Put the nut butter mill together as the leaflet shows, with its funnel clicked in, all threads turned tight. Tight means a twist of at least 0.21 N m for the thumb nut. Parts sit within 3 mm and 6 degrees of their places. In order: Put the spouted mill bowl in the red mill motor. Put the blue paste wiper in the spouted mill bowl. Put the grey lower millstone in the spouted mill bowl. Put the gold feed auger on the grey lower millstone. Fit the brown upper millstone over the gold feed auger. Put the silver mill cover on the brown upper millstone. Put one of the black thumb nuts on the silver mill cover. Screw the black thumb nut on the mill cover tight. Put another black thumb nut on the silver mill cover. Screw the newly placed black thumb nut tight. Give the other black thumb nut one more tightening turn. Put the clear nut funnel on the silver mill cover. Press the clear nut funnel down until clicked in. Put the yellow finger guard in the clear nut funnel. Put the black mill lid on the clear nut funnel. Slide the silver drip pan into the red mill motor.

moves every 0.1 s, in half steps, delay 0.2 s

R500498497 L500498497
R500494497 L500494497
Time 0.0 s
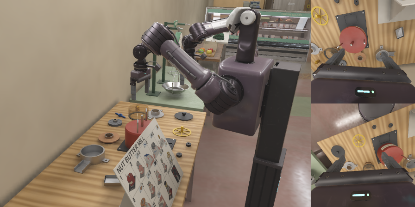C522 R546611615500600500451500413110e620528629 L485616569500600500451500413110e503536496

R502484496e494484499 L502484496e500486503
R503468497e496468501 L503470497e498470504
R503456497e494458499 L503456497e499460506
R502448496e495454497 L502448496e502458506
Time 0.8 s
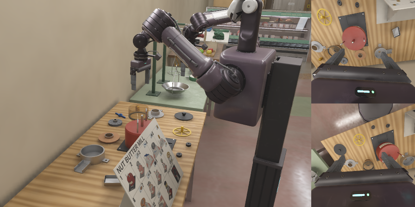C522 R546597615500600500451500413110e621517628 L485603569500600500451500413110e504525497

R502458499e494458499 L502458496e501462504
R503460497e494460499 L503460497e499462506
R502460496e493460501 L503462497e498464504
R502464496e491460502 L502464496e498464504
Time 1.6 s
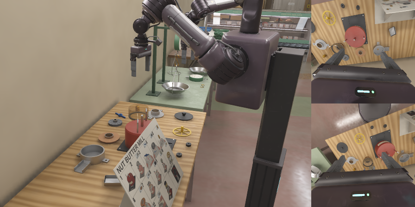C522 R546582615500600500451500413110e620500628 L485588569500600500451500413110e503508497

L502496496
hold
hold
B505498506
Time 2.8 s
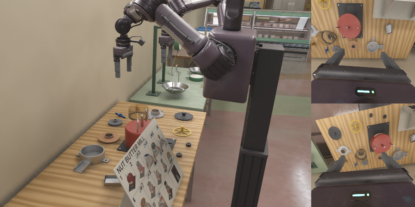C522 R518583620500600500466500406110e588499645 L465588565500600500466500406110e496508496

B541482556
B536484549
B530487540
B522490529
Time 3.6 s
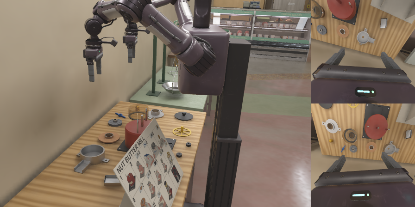C522 R471583616500600500493500400110e533499661 L436588549501600500494500400110e485507490

hold
hold
hold
hold
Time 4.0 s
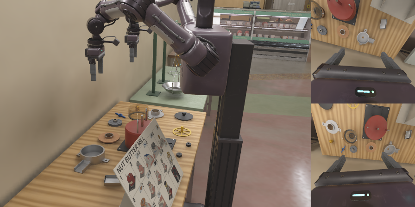C522 R473582616500600500493500400110e533499661 L438587549500600500493500400110e485507491

hold
hold
R505498497 L501518494500502500460
L493544487500506500460
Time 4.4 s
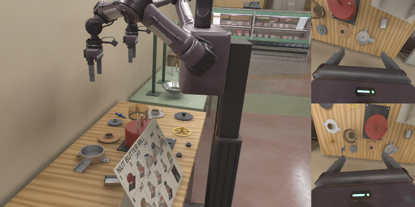C522 R472582616500600500493500400110e533499661 L437588549500600500493500400110e485507491

L486578483500508500460
L483602480500508500500
L485612479500510500500e469552493
L487614479500510502460e467566492
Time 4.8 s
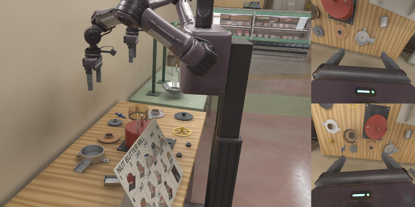C522 R472582616500600500493500400110e533499661 L435597547500600500490500401110e482512490

L487612481502510501460e466580488
L487612479502510501460e469584493
L485612479500510502473e474582502
L485614479500510502500e479584505
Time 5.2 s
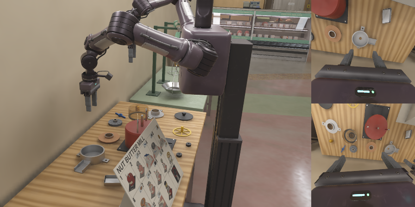C522 R472582616500600500493500400110e533500661 L431626542501600500481500402050e474527487

L485614481500510502500
L485612481500510502500
L483610481500510502500e493580522
L487606481500510500500e495584524
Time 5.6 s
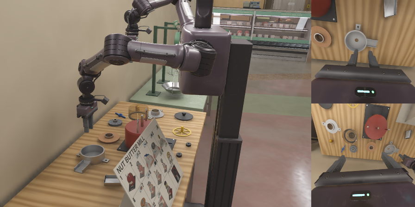C522 R472582616500600500493500400110e533500661 L427649539500600500475500403030e470544488

L492588485500508500500e500570525
L496564493500504502500e502544524
L499532496e500526516
Le501510506
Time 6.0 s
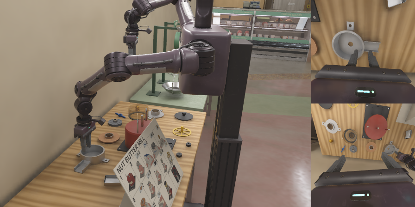C522 R472582616500600500493500400110e533500661 L424674535501600500467500405030e469560492

L501498498
hold
hold
hold
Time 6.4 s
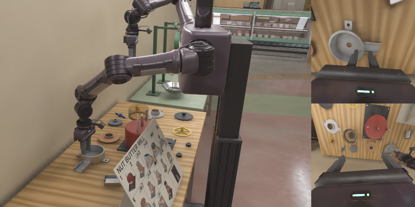C522 R472582616500600500493500400110e533499661 L423676535500600500467500406030e469563493

hold
L504496499
L505496497
hold
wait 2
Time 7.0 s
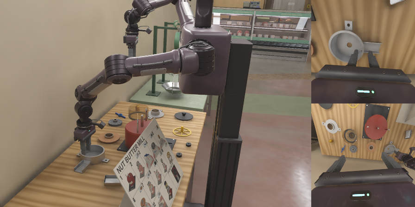C522 R472582616500600500493500400110e533499661 L424676535500600500467500406030e469563493

L500524500
L498550500e506552525
L500554500
L502542500
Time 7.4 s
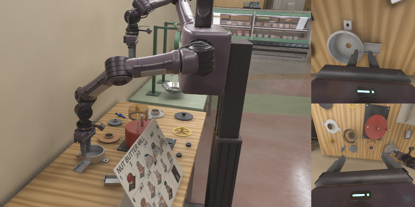C522 R472582616500600500493500400110e533499661 L423680535500600500467500406030e469564494

L502522500
hold
hold
hold
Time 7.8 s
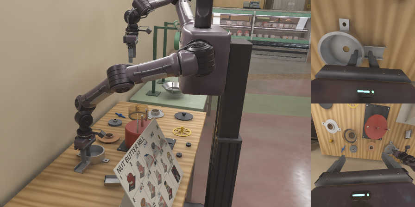C522 R472582616500600500493500400110e533500661 L423688535500600500467500406030e471573498

L501498498500500500470
hold
hold
hold
hold
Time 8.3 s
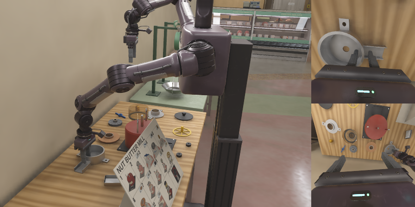C522 R472582616500600500493500400110e533500661 L423688535500600500467500406026e471573498

hold
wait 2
L506464499500506500500
L511432503500514500500
L522424513502536500500
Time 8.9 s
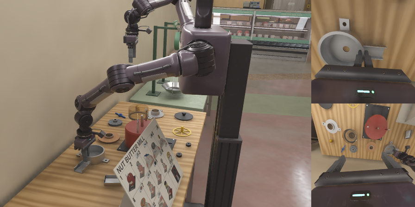C522 R472582616500600500493500400110e533500661 L423688535500600500467500406007e471573498

L538432520502558500500
L543440525502566500500e494442493
Re491498496 L543448525502568500500e497446503
L541454525502570500500e499450504
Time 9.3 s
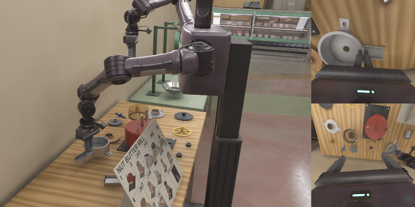C522 R472582616500600500493500400110e533500661 L428674537500600500443500418007e469561492

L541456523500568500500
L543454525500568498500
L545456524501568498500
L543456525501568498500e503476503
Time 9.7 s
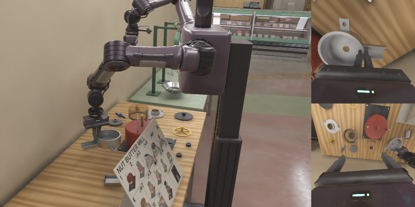C522 R472582616500600500493500400110e533499661 L435665542499600500412499453007e469549492

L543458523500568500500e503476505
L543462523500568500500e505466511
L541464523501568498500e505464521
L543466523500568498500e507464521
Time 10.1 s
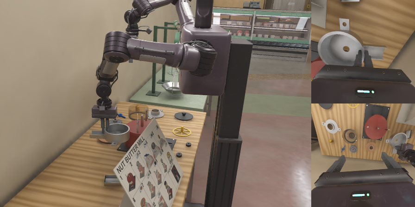C522 R472582616500600500493500400110e533500661 L446655549499600500401500510007e470542492

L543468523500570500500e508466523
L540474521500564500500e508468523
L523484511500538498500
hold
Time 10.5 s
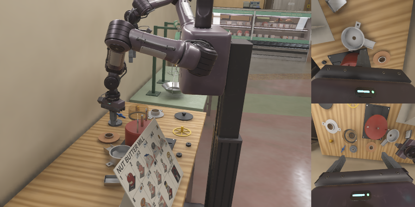C522 R472582616500600500493500400110e533500661 L454648554500600500420500560000e471533496

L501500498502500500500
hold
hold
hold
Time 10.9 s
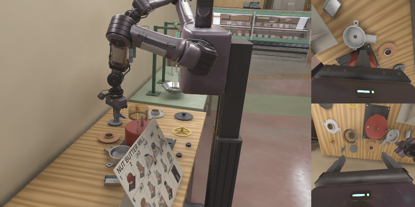C522 R472582616500600500493500400110e533499661 L457646556500600500431500572000e472530498

L501512498500500500530
L500530498
L496558499500502500500
L492582500e485564516
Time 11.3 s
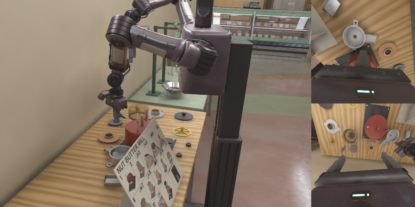C522 R472582616500600500493500400110e533499661 L457646556500600500431500572000e472531498

L491592498502502500500e486586510
L493588498e489590497
L495570495504502499500e494576493
L497550495507502496500e498556490
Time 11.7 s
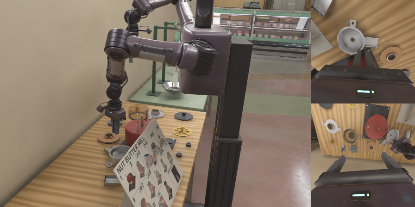C522 R472582616500600500493500400110e533500661 L456661556501600500432501573012e469545501

L497526497e501528494
Le500510500
L501498498500500500500
hold
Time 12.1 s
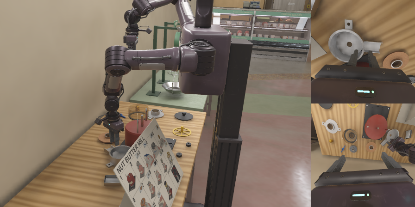C522 R472582616500600500493500400110e533499661 L454676555503600503433500574030e468557499

L502502500
L504522499
L504546499e504542509
L502550500e506554507
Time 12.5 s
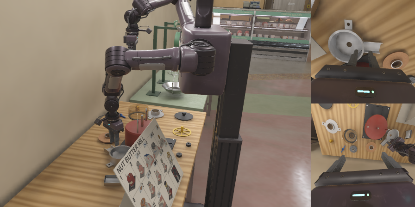C522 R472582616500600500493500400110e533499661 L454676556503600503433500574030e468557499

L504540499e506544507
L504522499
L502504500500500500500
hold
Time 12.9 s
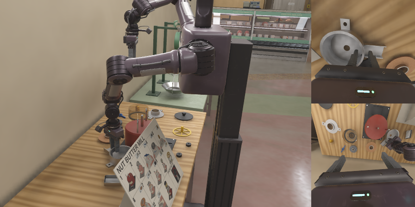C522 R472582616500600500493500400110e533499661 L454686556504600503433500574030e469566501

L501498498
hold
hold
hold
L501500498
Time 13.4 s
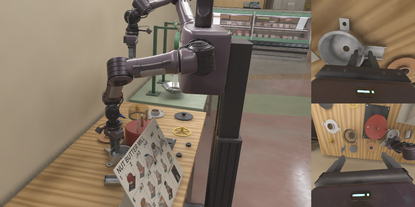C522 R472582616500600500493500400110e533499661 L454687556504600503433500574030e469567501

hold
hold
L501498498
hold
L501498498500500500470
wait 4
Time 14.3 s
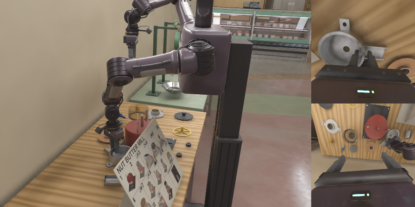C522 R472582616500600500493500400110e533499661 L454687556504600503433500574019e469567501

hold
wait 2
L501466498
L501430498
L501398498
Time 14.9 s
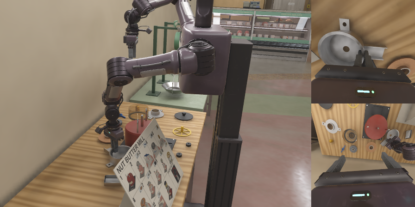C522 R472582616500600500493500400110e533499661 L454687556504600503432500574007e470567501

L506380501500502500500
Re493500498 L511376503500514500500e500420484
L518386508500528498500e504424499
L530410515498546499500e505438513
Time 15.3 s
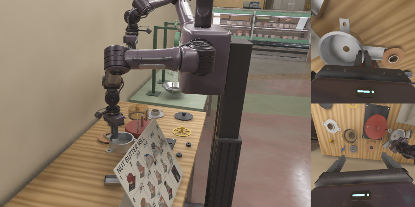C522 R472582616500600500493500400110e533499661 L455664556503600504434499575007e468555494

L541434523498562500500e506450525
L547446524500568502500e508454525
L547448524500570500500e509456531
L544456522498570500500e510458533
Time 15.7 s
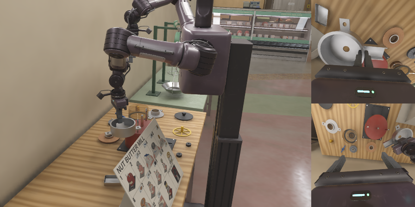C522 R472583616500600500493500400110e533500661 L460648559504600502461500592007e470540495

L544466522498568500500e510464535
L544474522500568500500e510470535
L544482522500568502500e511474536
L544488522500568502500e512478540
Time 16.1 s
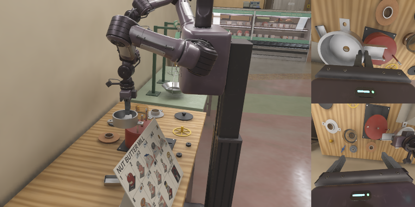C522 R472582616500600500493500400110e533500661 L471638566503600499521500598007e472531501

L544492522498568500500e512480542
L545492524500568500500e514482542
L545492524500568502500e516482539
L544492522500568502500e516482539
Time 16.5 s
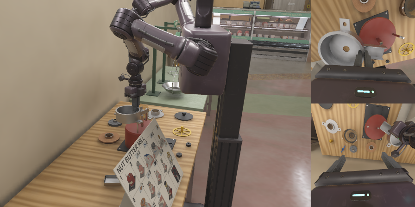C522 R472582616500600500493500400110e533499661 L481636571502600498568500573007e474525509

L544492522500568502500e518482539
L544494522500568502500e520482538
L544494522500566502500e522482538
L543490525502566501500e521482536
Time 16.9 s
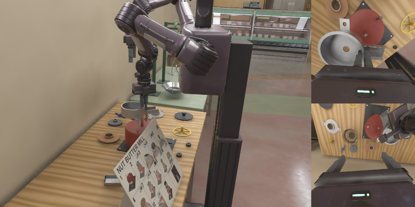C522 R472582616500600500493500400110e533499661 L490635577501600499596500529007e478521518

L541492523502562501500e523482534
L530504513500544502500
L518516506500524500500
L507518502500510500500
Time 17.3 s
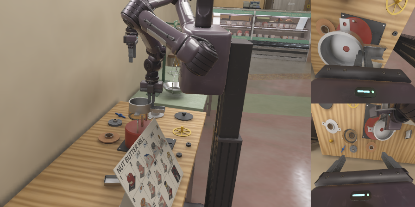C522 R472582616500600500493500400110e532499661 L498635582500600500599500485007e483518526

L500514498500502502500e488522503
L501506498e489518497
Le495506497
hold
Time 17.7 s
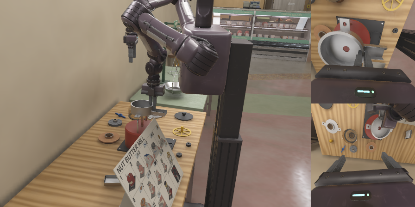C522 R472582616500600500493500400110e532499661 L500639583500600499596500474007e482521529

L501496498
L501498498
L501504498502500501500
L501512498503500503500e492518500
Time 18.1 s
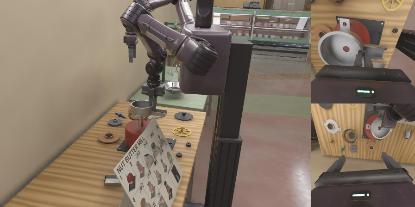C522 R472582616500600500493500400110e532499661 L501639583500600499597500474007e482522529

L501514498e488526501
L501512498e490524500
L501506498
hold
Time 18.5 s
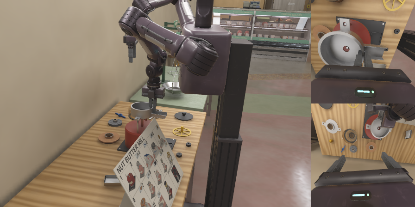C522 R472582616500600500493500400110e532499661 L501642583499600500596501474007e480525529

hold
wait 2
L502514500e492524502
L502534500e482550500
L501546498e480566501
